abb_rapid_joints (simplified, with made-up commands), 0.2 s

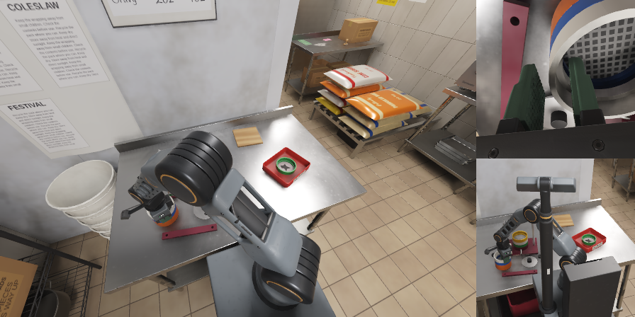R joints -45 36 105 0 39 -62, 379 323 91, 0 0 -100, 96 29 0, 25. Torso joints 581. Base. Head -18 48. Camera 15 142 747, 63 -21 -75, -31 -95 0
MoveAbsJ [-45.3,36.0,104.9,0.1,39.0,-61.6], v10, fine, tool0;
g_MoveTo 25.4;
Set_torso [581.3];
Set_base [0.0,0.0,0.0];
Set_head [-18.1,48.3];

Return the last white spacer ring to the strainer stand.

g_MoveTo 0.0;
